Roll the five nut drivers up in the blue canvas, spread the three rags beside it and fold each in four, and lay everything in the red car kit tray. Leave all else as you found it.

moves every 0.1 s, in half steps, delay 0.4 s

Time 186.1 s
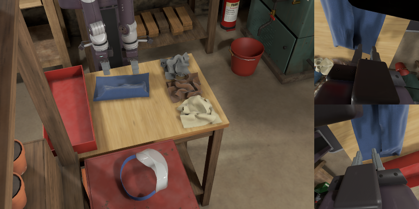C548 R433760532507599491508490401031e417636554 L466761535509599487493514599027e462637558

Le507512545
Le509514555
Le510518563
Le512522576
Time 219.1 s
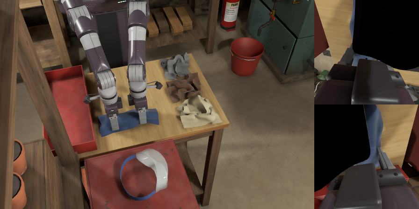C548 R445770462503600491523491403064e417681524 L474770471503600491477509597064e474686540

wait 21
R499496504500500500506 L499496504500500500506
hold
hold
hold
L500498506
hold
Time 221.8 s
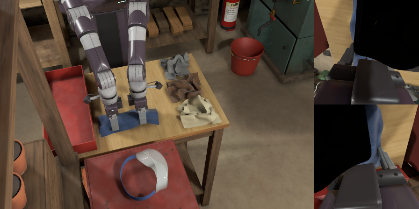C548 R445770462503600491523491403070e417681524 L474770471503600491477509597070e474686540

hold
hold
hold
hold
hold
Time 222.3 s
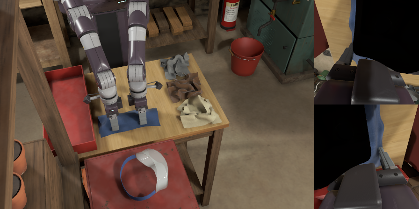C548 R445770462503600491523491403070e417681524 L474770471503600491477509597070e474686540

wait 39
R497498503500500500507 L500496506500500500507
R497496503
hold
hold
R499496504500500500507 L499496504500500500507
L499494504
R499494504 L499492504
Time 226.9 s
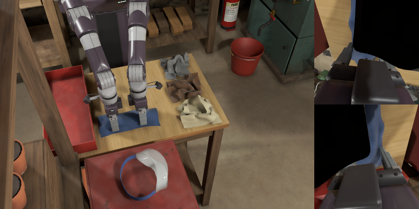C548 R445770462503600491523491403077e417681524 L475770471503600491477509597077e474686540

R499484504 L500484506498500499500
R499474504497500500500 L499474507
R498462506 L498460509497500500500
R498450509496500499500 L499450510497500500500
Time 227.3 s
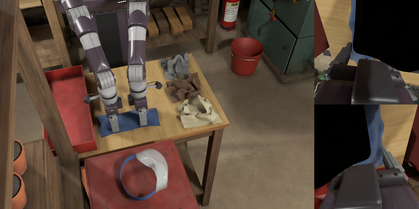C548 R445770462503600491523491403084e417681523 L474770471503600491477509597084e474686540

R498446512 L499446510497500500500
R496446515499498502492 L498448514497500500493
R492446522 L499446523
R487446534503500500492 L502446535503500500493
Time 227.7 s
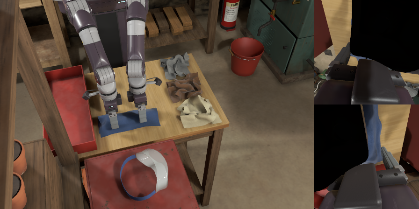C548 R445764463503599489523489403084e418673523 L474764471503599490477511597084e473674537

R481446550504500501500 L504444551
R478446557504498501492 L507446560504498501493
R480456554504498501500 L506456558504498501500
R484468544504498501500 L505468546504498501497
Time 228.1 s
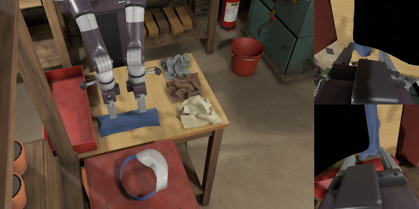C548 R444753466503599488524488404067e418657524 L474753475503599488477512596070e473656537

R491484526 L505482525
R498494509 L502494507
hold
hold
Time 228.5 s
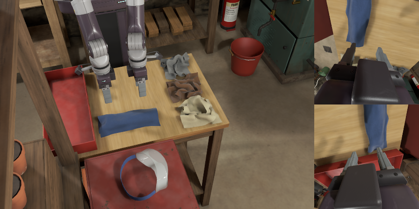C548 R440743477503599490524490404060e416640528 L475743487502599490476510596060e474639541

hold
B496506500
B490518500
B483530500
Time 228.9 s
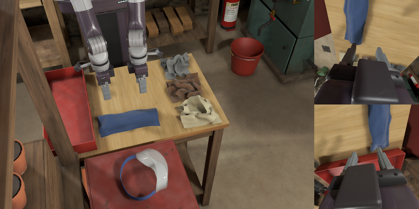C548 R439742479502600491525491404060e416637530 L476742488502600491475509596060e474636542

B477540500
B472548500
B470552500
B470553500
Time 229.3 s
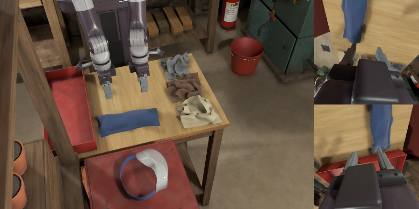C548 R442743482503600492525491404060e418637532 L478742491503600492475509596060e477635545

B471552500
B474545500
B478537500
B485526500
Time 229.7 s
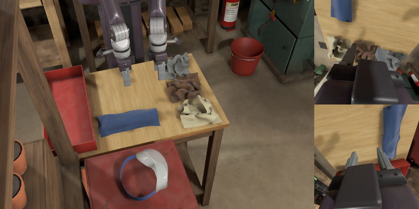C548 R460742500502600491525491404060e434637548 L497742509502600491475509596060e493635561

B492515501
hold
hold
hold
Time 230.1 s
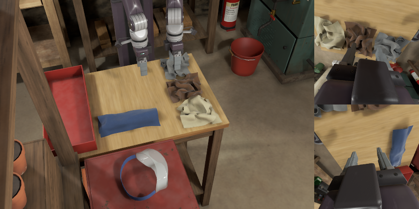C548 R476742515502600491525491404060e451637564 L513742524502600491475509596060e509636576

hold
L502496507500500500500
hold
L500498503
